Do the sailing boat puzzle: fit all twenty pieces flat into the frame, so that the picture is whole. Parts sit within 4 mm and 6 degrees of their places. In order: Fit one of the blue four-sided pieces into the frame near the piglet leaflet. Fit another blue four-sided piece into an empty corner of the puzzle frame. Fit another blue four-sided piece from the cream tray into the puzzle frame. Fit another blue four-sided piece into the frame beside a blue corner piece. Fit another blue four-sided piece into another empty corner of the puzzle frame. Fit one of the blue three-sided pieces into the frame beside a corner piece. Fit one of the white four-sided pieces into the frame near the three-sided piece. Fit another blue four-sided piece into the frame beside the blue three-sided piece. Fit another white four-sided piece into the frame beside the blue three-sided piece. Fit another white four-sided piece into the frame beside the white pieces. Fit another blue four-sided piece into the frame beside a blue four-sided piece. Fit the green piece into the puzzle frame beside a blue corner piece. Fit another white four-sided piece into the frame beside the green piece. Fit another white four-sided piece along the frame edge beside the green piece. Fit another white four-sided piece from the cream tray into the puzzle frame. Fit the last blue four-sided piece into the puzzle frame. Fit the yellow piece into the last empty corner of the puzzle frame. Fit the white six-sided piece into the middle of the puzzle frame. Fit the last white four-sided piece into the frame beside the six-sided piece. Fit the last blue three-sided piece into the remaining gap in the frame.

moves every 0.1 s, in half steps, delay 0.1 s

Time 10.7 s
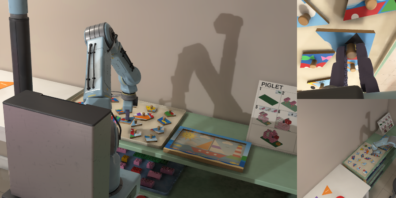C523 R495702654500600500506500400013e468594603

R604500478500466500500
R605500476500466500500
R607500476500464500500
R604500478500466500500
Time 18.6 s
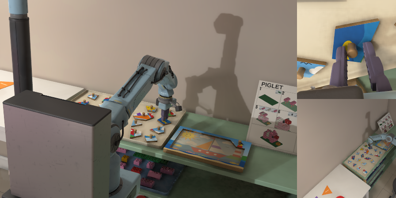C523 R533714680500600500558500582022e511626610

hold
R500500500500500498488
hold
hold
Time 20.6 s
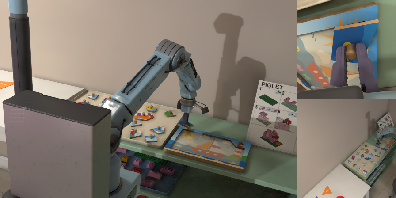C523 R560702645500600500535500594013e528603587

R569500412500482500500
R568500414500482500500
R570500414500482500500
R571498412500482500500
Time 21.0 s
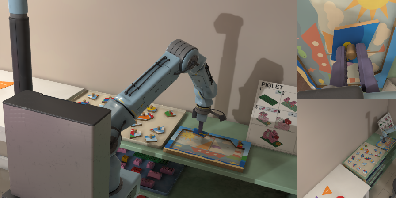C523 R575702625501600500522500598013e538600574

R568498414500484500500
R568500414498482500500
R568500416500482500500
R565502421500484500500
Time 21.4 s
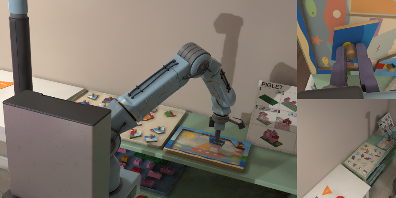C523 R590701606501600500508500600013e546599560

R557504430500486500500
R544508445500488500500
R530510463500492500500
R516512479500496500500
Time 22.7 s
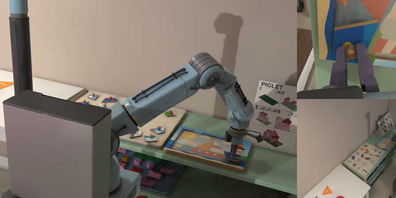C523 R601708592501600500499500600013e553605552

R500512498
R501510494
R504510493
R503506495
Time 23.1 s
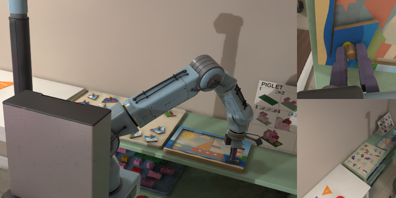C523 R602711591501600500499500600013e554606551

R502504498500500500510
R500504500500500500509
R500502500
hold
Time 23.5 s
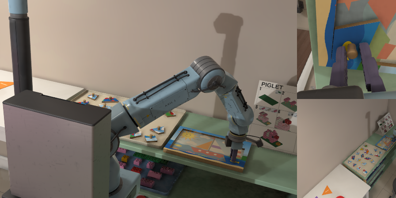C523 R602712591501600500499500600022e555607551

hold
R500498498
R501494496
R501486496
R498480500
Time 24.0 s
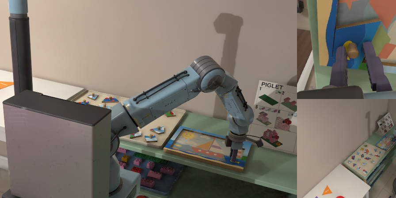C523 R602711590501600500499500600022e554606551

R493474507500498500500
R485470513500496500500
R470476527500494500500
R453484542500490500500
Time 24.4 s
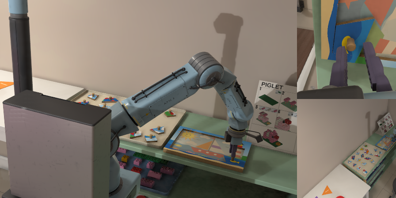C523 R599705592501600500497500600022e551601552

R438494555500484500500
R428498565500480500500
R421500570500480502500
R418500571500480502500
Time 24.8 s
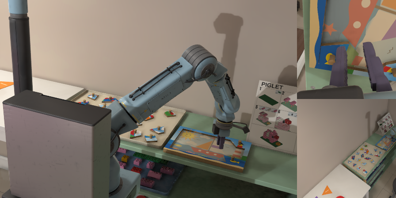C523 R585704605501600500484500599022e545598560

R418500571500480500500
R418500571500480500500
R416500575500480500500
R416500573500480500500
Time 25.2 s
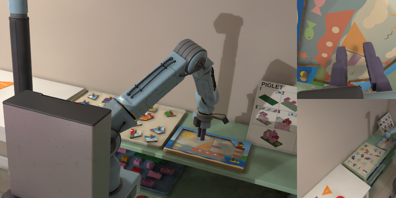C523 R567704621501600500469500595022e538597570

R416500573500478500500
R418500571500480502500
R418500573500480502500
R420500572500480500500
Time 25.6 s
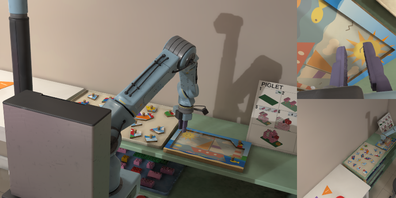C523 R549704638500600500455500589022e530599581

R425500567500480500500
R431502558500482500500
R450506545500488500500
R463510533500492500500
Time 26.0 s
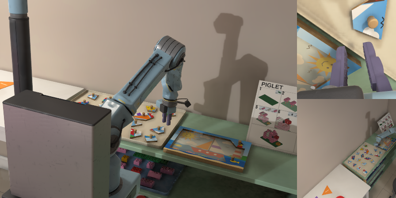C523 R533704652500600500442501582022e523602590

R480512516
R493512507502498500500
R500508502
hold
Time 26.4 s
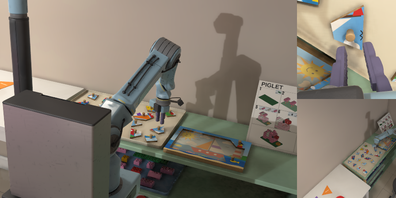C523 R529707655500600500440500580022e522604593

hold
hold
hold
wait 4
R497510495
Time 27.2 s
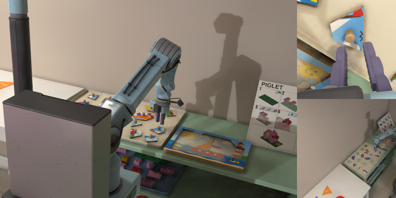C523 R529707655500600500440500580022e522604593

R494520491
R495528493
R498530498
R500522500
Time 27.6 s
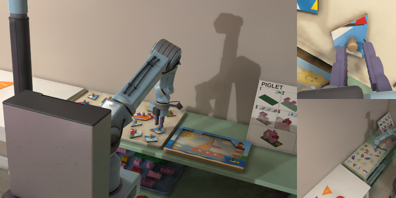C523 R529712654500600500440500580022e523606594

R500510500
R498504500
hold
hold
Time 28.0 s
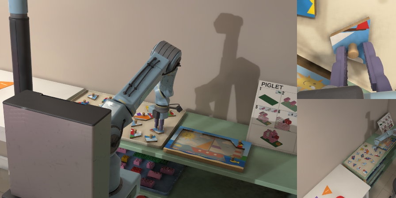C523 R528714654500600500440500580022e523607594

R500500500500500500488
hold
hold
hold
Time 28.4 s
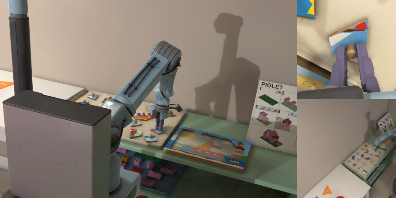C523 R528714654500600500440500580014e523607594

R500498500
R500488500500500500496
R500476500
R502462498
R507452497500502500500
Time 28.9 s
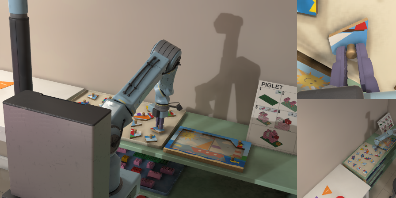C523 R529709654500600500440500580013e522604593

R522456494500508500500
R538468491500514500500
R558484485498522502500
R576494478500528500500
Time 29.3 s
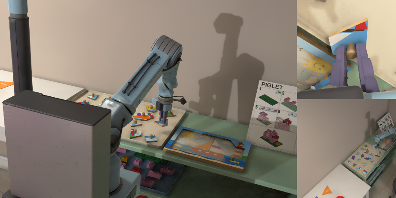C523 R534702652500600500447500585013e524601588

R589502475500534500500
R597502473500538500500
R602500471500538500500
R602500469500538500500
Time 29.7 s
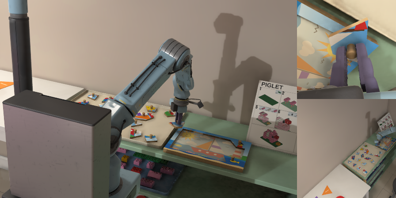C523 R554702647500600500471500596013e532604584

R604500470500538498500
R602502471500538498500
R599500473500538500500
R595502472500536500500
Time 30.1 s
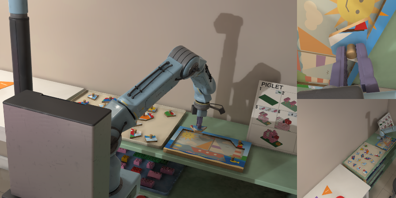C523 R577702640500600500500500600013e540610580

R580504477500530500500
R563506482500524500500
R543512488500516500500
R526512493500510498500
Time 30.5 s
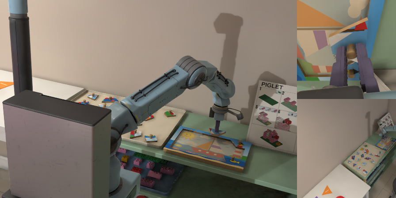C523 R593703635500600500521500598013e546618579

R513508496
hold
hold
hold
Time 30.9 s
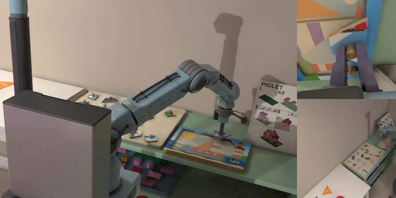C523 R596704634501600500524499597013e546619579

R498510500
R500520500
R500522500
R500520500
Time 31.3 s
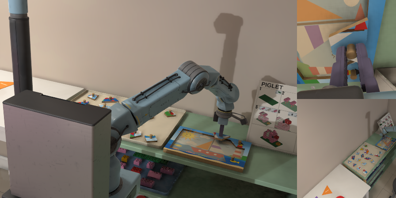C523 R596708634501600500524500597013e547621579

R500516500
R500512500
R502510502
R503510505
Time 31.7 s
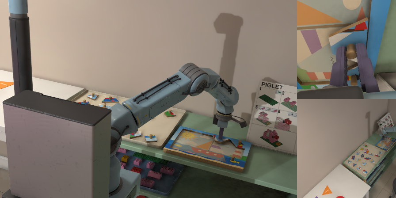C523 R596711634501600500524499597013e547623580

R503508505
R502504502500500500510
R500502500500500500509
hold
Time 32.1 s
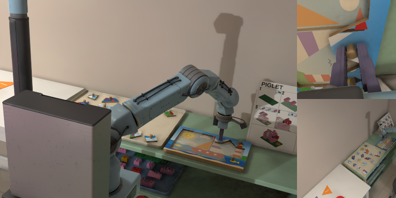C523 R596712635501600500524500597022e548624580

hold
hold
R498496500
R498494498
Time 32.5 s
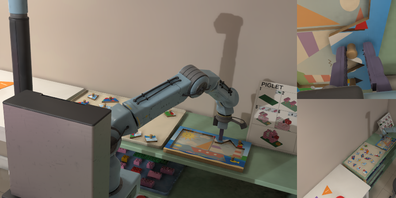C523 R596711635501600500524500597022e547624580

R500488498
R500480500500502500500
R491472504500506500500
R479470512502510502500
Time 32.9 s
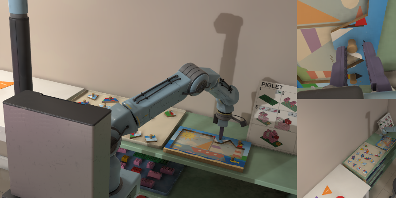C523 R595707635501600500526500596022e547621580

R462476527501520504500
R445484540501530506500
R427492557502540509500
R415496571504548509500
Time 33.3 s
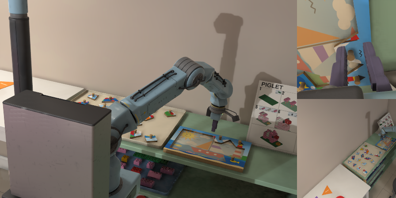C523 R584703644496600503547499588022e541617584

R409500578506552509500
R410502582506554509500
R416500583507554507500
R417500587509554506500
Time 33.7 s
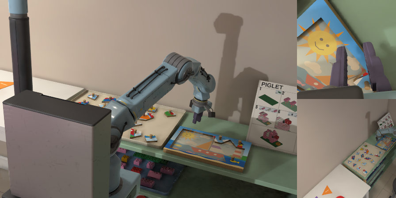C523 R564703662492599510578500562022e531617594

R422500586509554506500
R425502587509554506500
R431500588509554504500
R436498587512554502500
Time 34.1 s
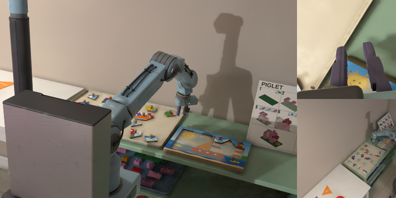C523 R548703681495598521597500526022e519620604

R438500587512556502500
R445502583510554500500
R450502576511550498500
R460500566511544498500
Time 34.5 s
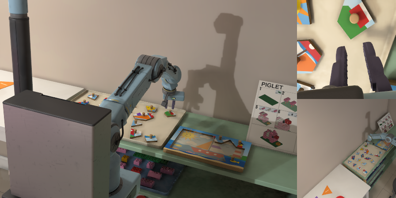C523 R535703700505595529599500486022e505627613

R472500547508536500500
R481504533504526499500
R490504518502514498500
R496506507
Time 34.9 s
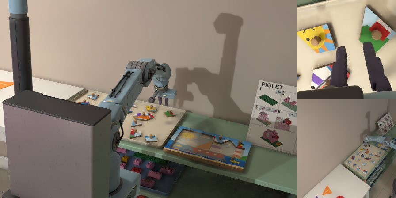C523 R530704708512594532594500466022e498634617

R500504500500502500500
hold
hold
R502500500
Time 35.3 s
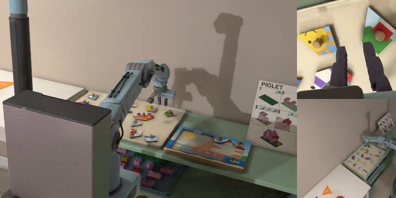C523 R530704708512594532594500465022e498635618

hold
hold
hold
B500505500
B500515500
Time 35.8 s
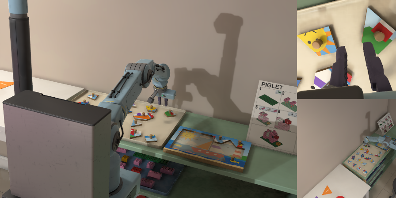C523 R530704708512594532594500465022e497635618

B500528500
B500539500
B500546500
B500553500
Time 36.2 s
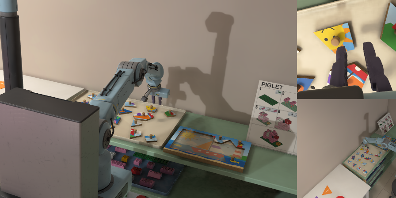C523 R518704713512594532594500465022e483635624

B501559500
B501562500
B500563500
B500560500
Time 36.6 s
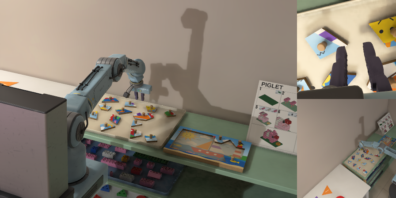C523 R493704723512594532594500465022e458635634

B500558500
B500552501
B500546500
B500537500
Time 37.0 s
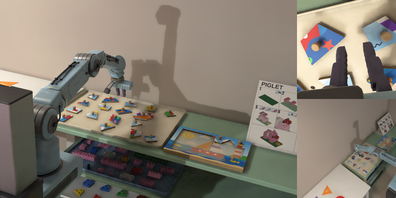C523 R470704732512594532594500465022e436635642

R502500498 B500528500
B500517500
hold
hold
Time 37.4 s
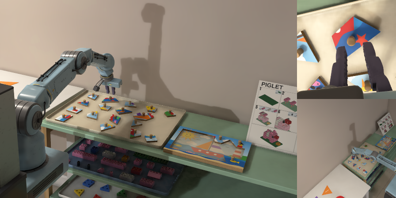C523 R460704736512594532594500465022e428635646

hold
hold
hold
hold
R501514506
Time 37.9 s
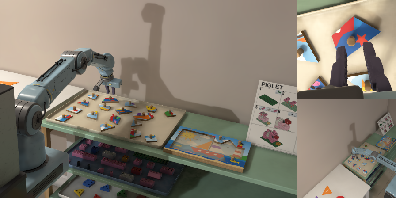C523 R461704736512594532594500465022e429635645

R502530511
R501538506
R502530502
R500520502
